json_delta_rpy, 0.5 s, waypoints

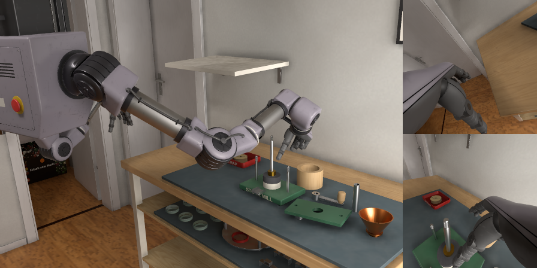R 571 -492 157, -3 42 -91, 100 9 1, 96, tips 15 -13 123, 26 105 125, 5 106 126, -11 40 66, -27 38 59. L 555 281 150, 0 0 -100, -100 0 0, 96, tips 15 12 123, 26 -105 124, 5 -106 125, -16 -106 122, -40 -102 103. Base. Camera -636 -1012 641, 77 55 -30, 57 -82 -5

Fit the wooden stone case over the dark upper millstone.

{"right": {"position": {"x": 82.0, "y": -62.0, "z": -53.3}, "rotation": {"roll": 0.1, "pitch": 0.8, "yaw": -32.6}, "thumb": {"thumb_x": 0.1, "thumb_y": 0.8, "thumb_z": 0.8}, "index": {"index_x": 0.2, "index_y": 0.4, "index_z": 0.3}, "middle": {"middle_x": 0.0, "middle_y": 0.2, "middle_z": 0.0}, "ring": {"ring_x": -0.1, "ring_y": 0.0, "ring_z": 0.1}, "little": {"little_x": 0.0, "little_y": 0.0, "little_z": 0.1}}, "left": {"position": {"x": 0.1, "y": 0.1, "z": 0.1}}, "base": {"forward": -0.1, "left": -0.1, "turn_left": 0.0}}
